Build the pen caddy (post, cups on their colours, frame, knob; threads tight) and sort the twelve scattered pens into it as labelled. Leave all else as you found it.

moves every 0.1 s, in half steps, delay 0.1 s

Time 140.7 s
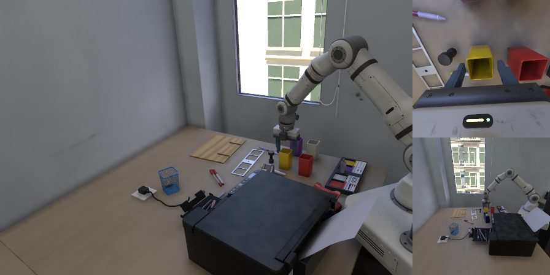C527 R574686561501600500581500441065e608562504

hold
hold
R500498500500500500481
hold
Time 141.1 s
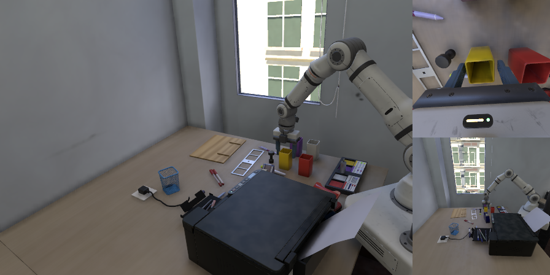C527 R574689561501600500581500441065e608563505

hold
hold
hold
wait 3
R500478500
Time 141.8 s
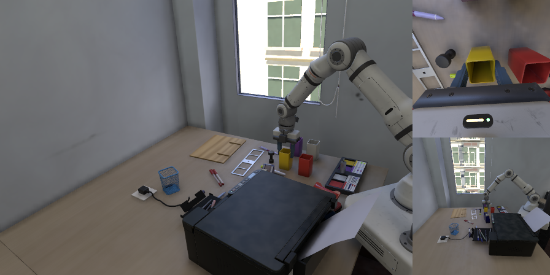C527 R574688561501600500581500441050e608563505

R502452500
R504424500
R510410497
R520396499
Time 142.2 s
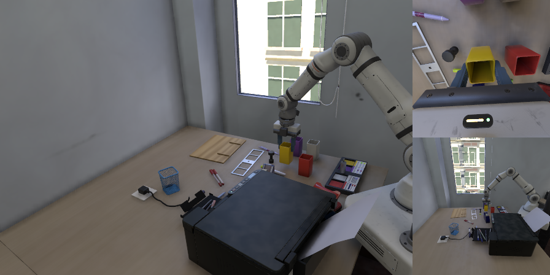C527 R575678561501600500581500441050e610559501

R536390496
R564402494
R588424491
R608450490498500500500
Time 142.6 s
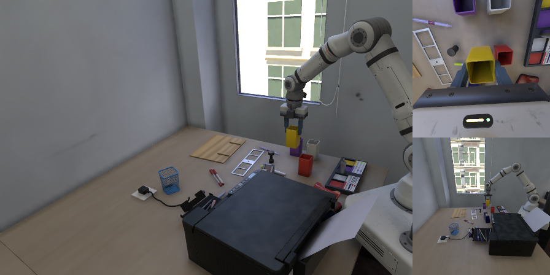C527 R584658560500600501581500441050e619548493

R618470489
R621488487
R623496487
R623502487500500500500
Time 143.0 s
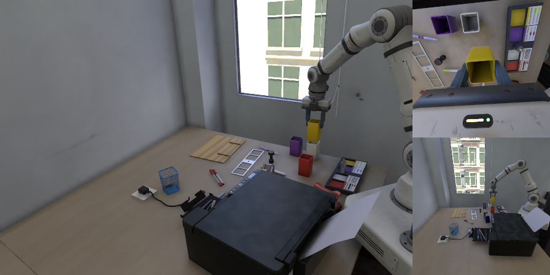C527 R608652558500600500581500441050e631540486

R624510489
R620522489
R612538490
R592566491
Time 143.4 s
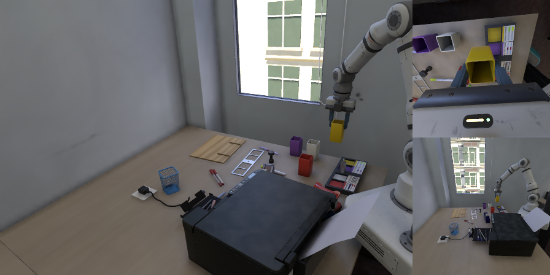C527 R632655555499600500581501441050e642537483

R566592494
R538598498
R518588499
R506566498500498500500
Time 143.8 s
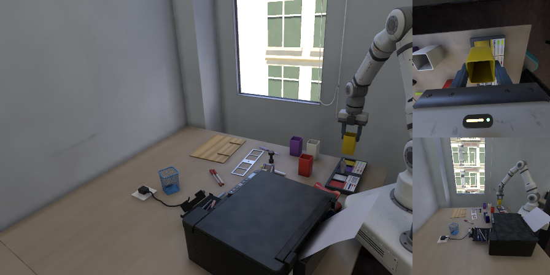C527 R644673554499600499581500441050e646542492

R500546500
R498524500
hold
hold
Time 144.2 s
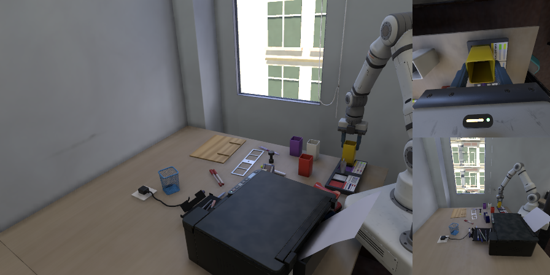C527 R644681554499600499581500442050e646547499

R500498500
hold
R500502500
R502506500500502500500
R502510502
R502510502
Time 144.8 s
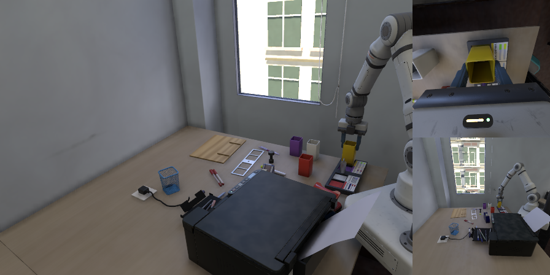C527 R644681554499600499581500441050e646547500

R500510500
R500510500
R500512500
R500512500
